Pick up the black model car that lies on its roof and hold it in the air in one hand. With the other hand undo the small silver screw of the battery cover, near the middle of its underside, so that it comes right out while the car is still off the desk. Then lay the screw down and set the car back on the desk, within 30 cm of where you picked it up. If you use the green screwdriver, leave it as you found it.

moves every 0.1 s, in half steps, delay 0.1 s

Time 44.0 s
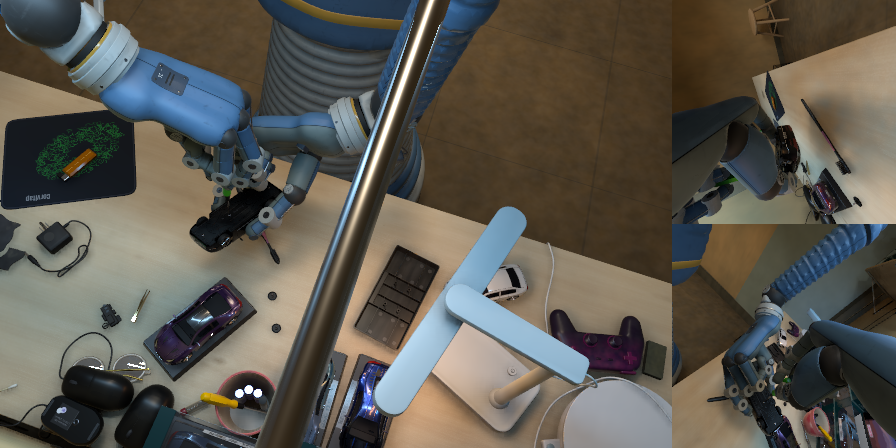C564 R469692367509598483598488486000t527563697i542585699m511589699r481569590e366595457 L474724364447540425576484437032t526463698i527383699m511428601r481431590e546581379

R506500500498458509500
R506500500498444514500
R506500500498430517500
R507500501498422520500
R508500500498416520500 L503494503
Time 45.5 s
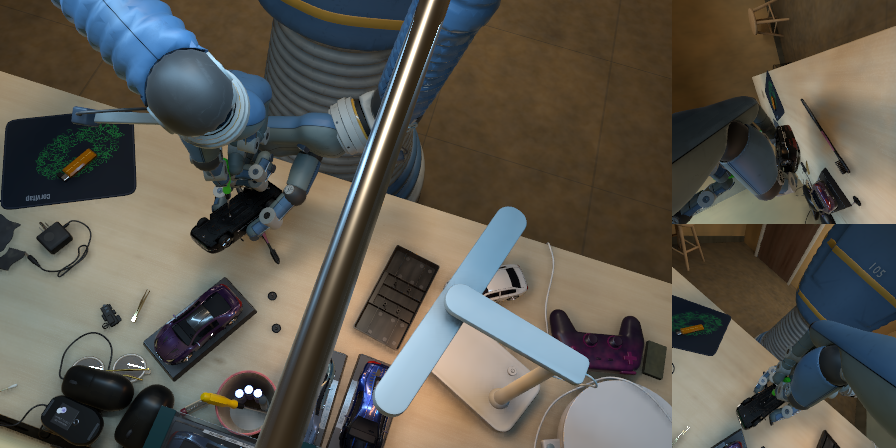C564 R470693368499599484508516598000t527563697i542586699m511589699r481569590e408594424 L474724364447540425576484437032t527463698i527383699m511428601r481431590e546581379

R503500506495414523500e565486478
R502500507495414523500
R502500507497414521500
R502500504498414523500e558448493
R502500504498416523500
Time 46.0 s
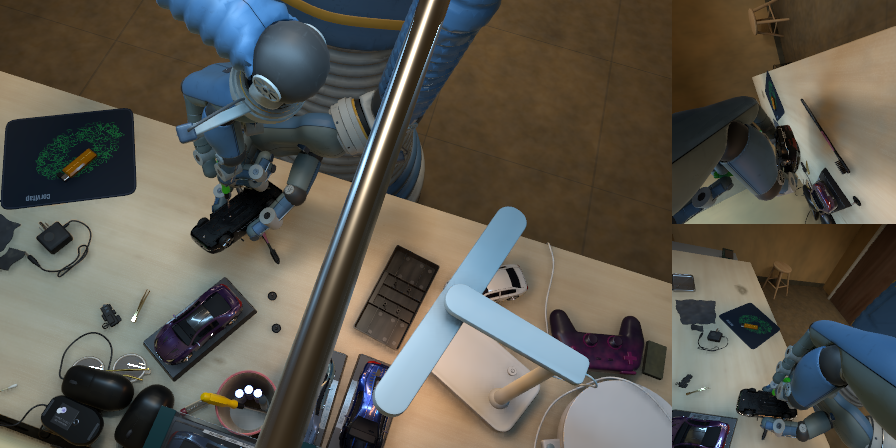C564 R470693368497598479446516583000t527563697i542586699m511589699r481569590e419589420 L474724364447540425576484437032t527463698i527383699m511428601r481431590e546581379

R502498504498416523500
R499498507497416521500
R497500506497414521500
R497500506497414521500
R499500504498416520500
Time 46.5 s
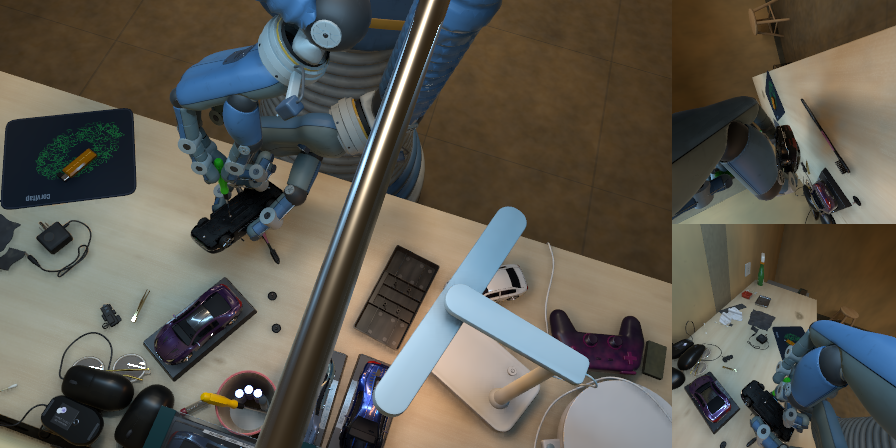C564 R470693368497596474406506534000t527563697i542586699m511589699r481569590e425576421 L474724364447540425576484437032t527463698i527383699m511428601r481431590e546581379

R499500504498416520500
R497498503498416520500
R496500504498416520500 L500494503
R497498506498416520500
R497498506497416519500
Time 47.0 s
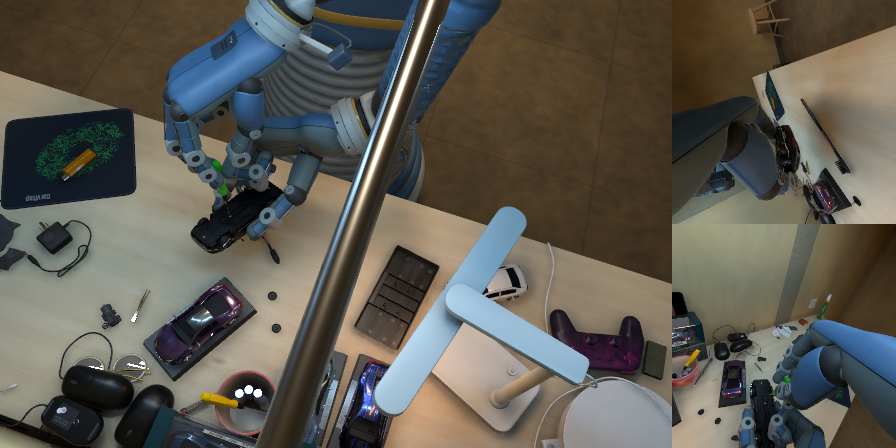C564 R469693368500596471404492472000t527563697i542586699m511589699r481569590e424567425 L474724364447540425576484437032t527463698i527383699m511428601r481431590e546581379

R497498503497416519500
R497500503497416519500e448472534
R497500503497416519500
R497500503497416519500
R497498503497416519500
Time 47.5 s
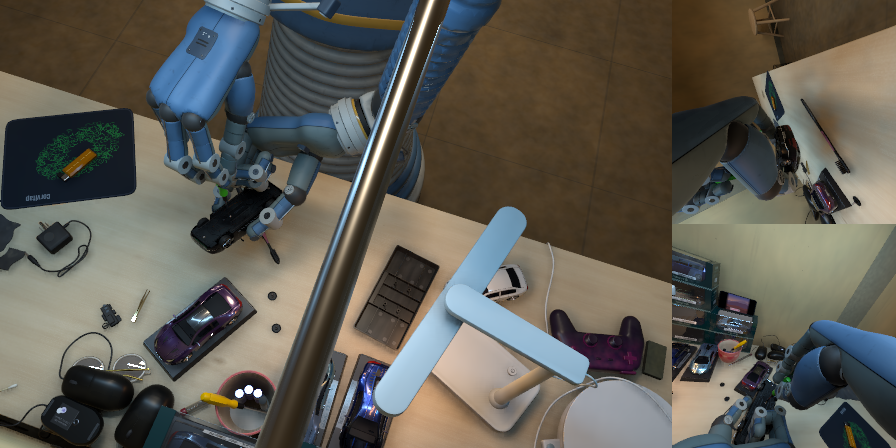C564 R469693368505595471441479422000t527563697i542586699m511589699r481569590e415558432 L474724364447540425576484437032t527463698i527383699m511428601r481431590e546581379

R499498501497416519500
R499498501497416519500e419488551
R499498501497416519500
R499498501498416517500
R497498500497416516500
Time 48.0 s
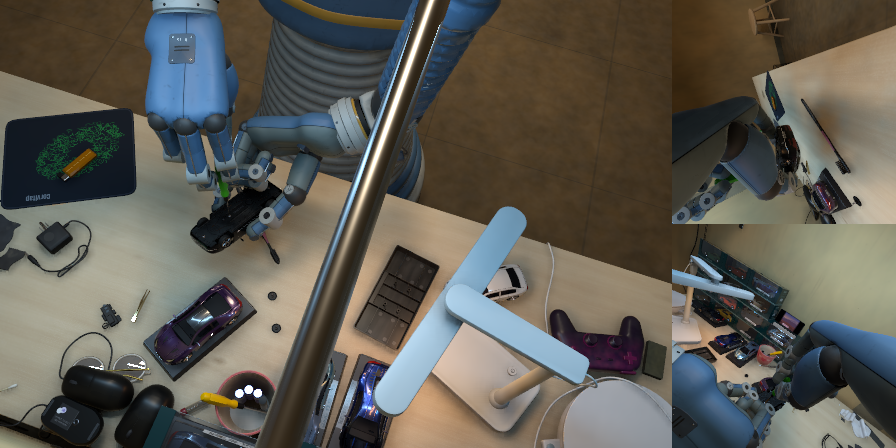C564 R469692368508596473502473404000t527563697i542586699m511589699r481569590e401552443 L474724364447540425576484437032t527463698i527383699m511428601r481431590e546581379

R497498500497416516500
R497500500495416517500
R497498500495416517500
R499500499497416519500
R497500497498416517500
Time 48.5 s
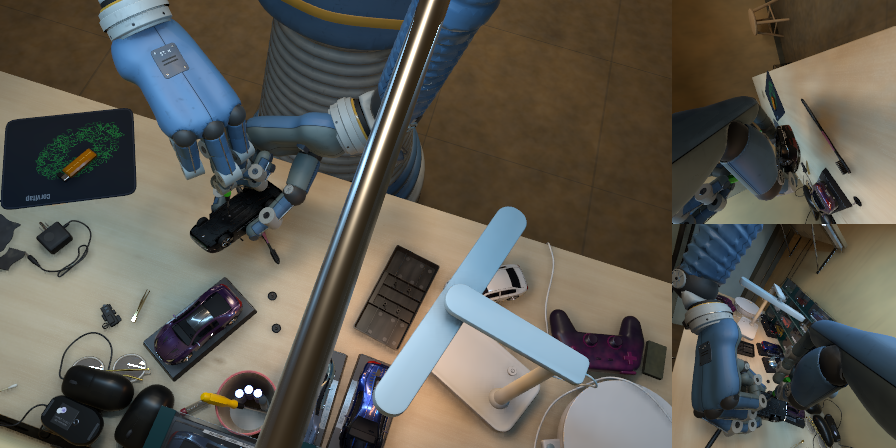C564 R470692368510597478562476425000t527563697i542586699m511589699r481569590e386554453 L474723364447540425576484437032t527463698i527383699m511428601r481431590e546581379

R497500497497418516500e418626512
R494500497497418516500
R497498497495418514500
R500498497497416516500
R503498497497416516500
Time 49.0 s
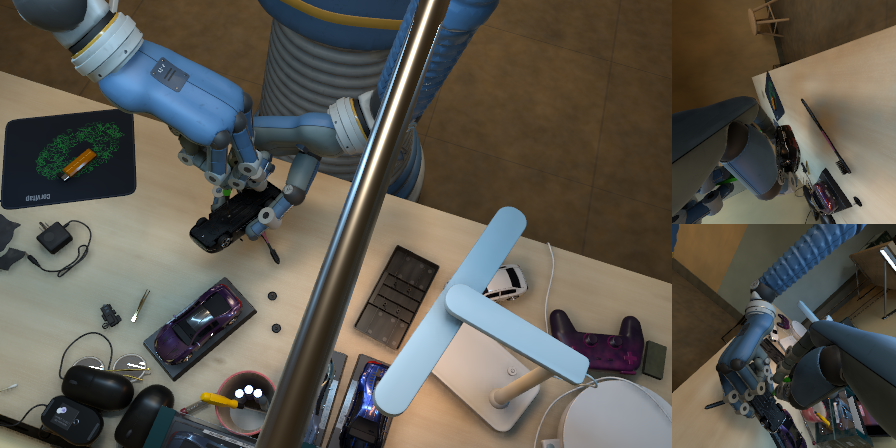C564 R469692368509598482597487477000t527563697i542586699m511589699r481569590e374572455 L474724364447540425576484437032t527463698i527383699m511428601r481431590e546581379

R506498497498416517500
R507500498498418517500
R508500500498418520500
R508500500498418520500
R508498500498416523500
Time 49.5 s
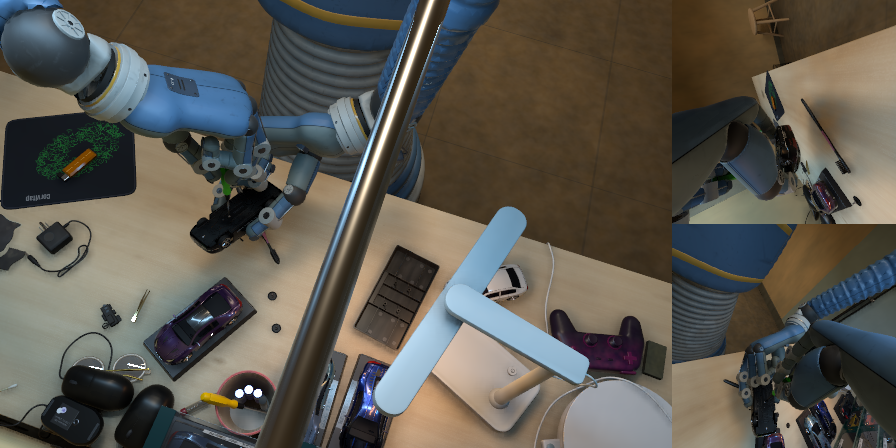C564 R469692367507599485592500538000t527563697i542586699m511589699r481569590e381583443 L474724364447540425576484437032t527463698i527383699m511428601r481431590e546581380

R508498500498416523500
R509500502498416523500e611512428
R507500501498416523500e612508436
R506500503497422521500
R507498501497428521500
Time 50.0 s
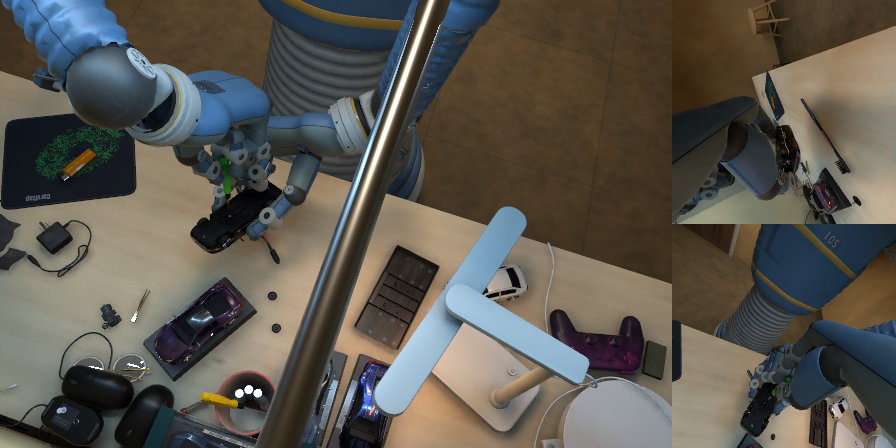C564 R469692368503599485552511585000t527563697i542586699m511589699r481569590e400584430 L474724364447540425576484437032t527463698i527383699m511428601r481431590e546581380

R506498503498442517500
R506498503498456514500
R503500503499474510500
hold
hold
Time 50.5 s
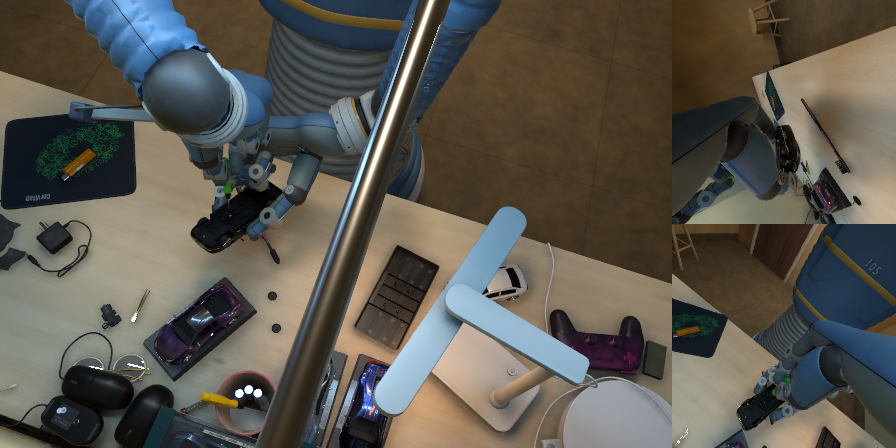C564 R470692368499599484517516597000t527563697i542586699m511589699r481569590e414581424 L474723364447540425576484437032t527463698i527383699m511428601r481431590e546581380

hold
R501492501
R502486504499504499500
R502482504500518494500e485512502
R499482504501536490500e465518509
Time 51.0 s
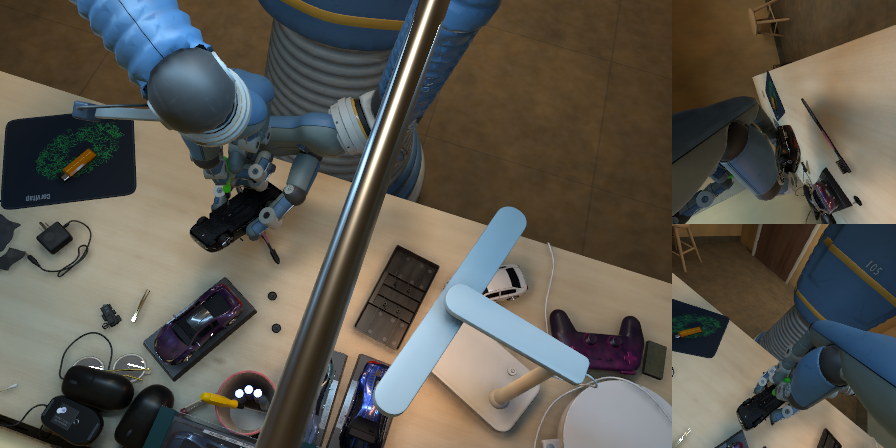C564 R470691368498599484517516597000t527563697i542586699m511589699r481569590e415581424 L474723364447540425576484437032t526463698i527383699m511428601r481431590e546581380

R497484503502562486500e439524520
R496490502502584480500
R496492502504604474500
R496494502503618470500
R496494502503626467500
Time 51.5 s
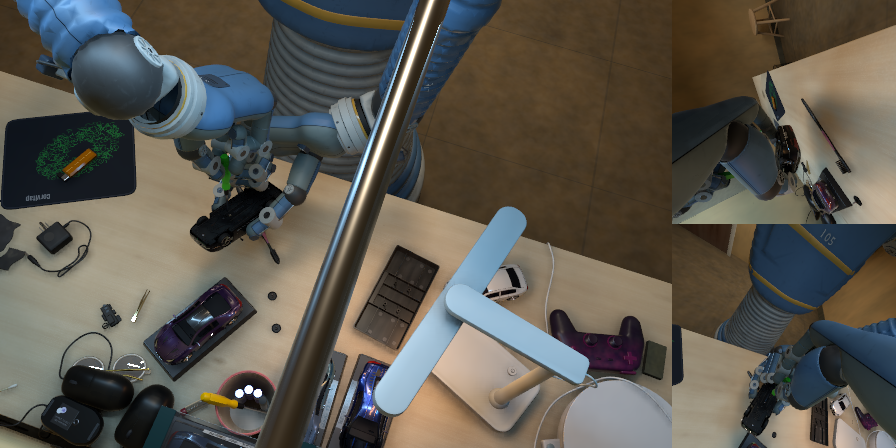C564 R470690368500599486565511575000t527563697i542586699m511589699r481569590e401582430 L474723364447540425576484437032t526463698i527383699m511428601r481431590e546581379

R494492503503628467500
R494492503503622467500
R496492504503614467500 L501496501499498499500
R499492504501604469500
R502492504500598473500
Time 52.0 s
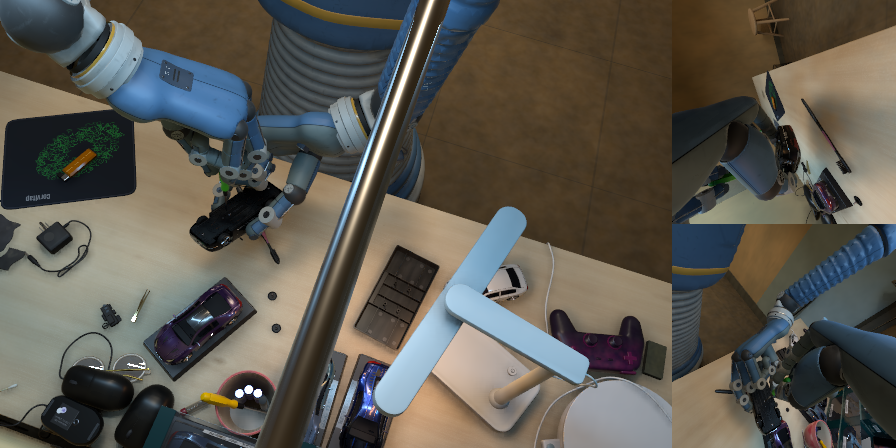C564 R469690368506599484600493495000t527563697i542586699m511589699r481569590e377577450 L474723364447540425576483438032t526463698i527383699m511428601r481431590e546581379

R503494506500592476500 L503496503
R503494506500590476500
R503494506502590477500
R502494504503590479500
R500496503505594480500
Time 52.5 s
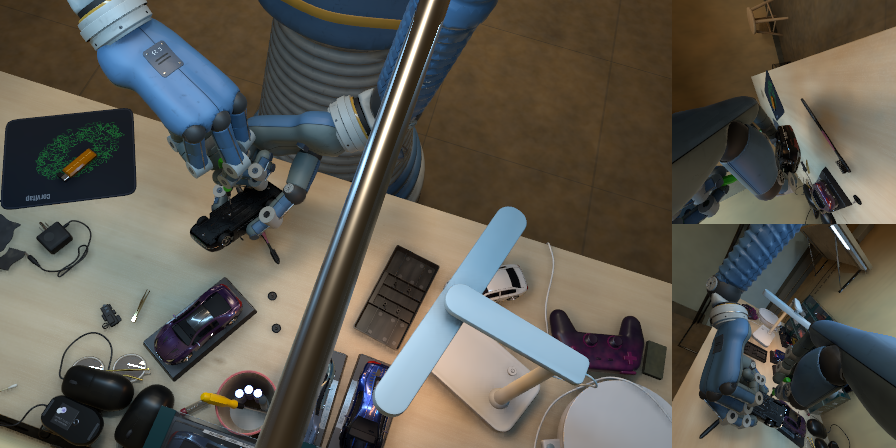C564 R470689368513597479571476433000t527563697i542586699m511589699r481569590e377560458 L474723364448540425577483438032t526463698i527383699m511428601r481431590e546581380

R499498504505600480500e613438443
R499500504506606481500
R497502506506610481500e628476424
R499502507506612481500
R502504507506612481500
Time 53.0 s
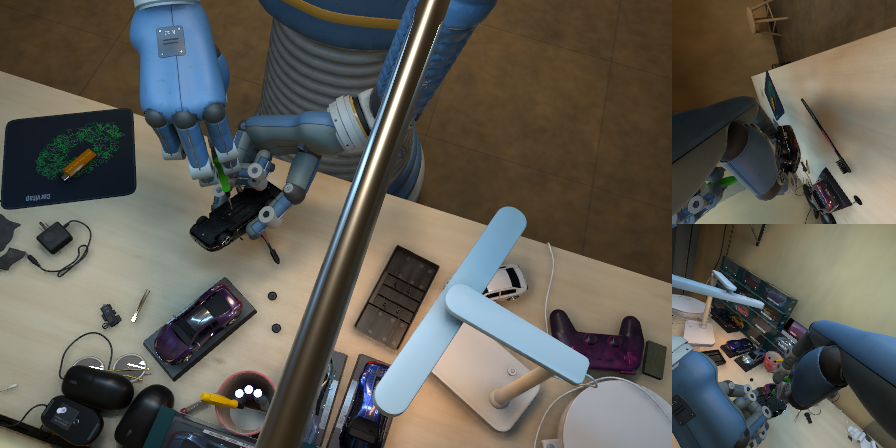C564 R469689368512595472500472404000t527563697i542586699m511589699r481569590e398548448 L474723364448540425577483438032t526463698i527383699m511428601r481431590e546581380

R503502506506612481500e607532424
R506502505508612480500
R505500507507614477500e576556437
R507500507507618477500e572560441
R507500507507622474500
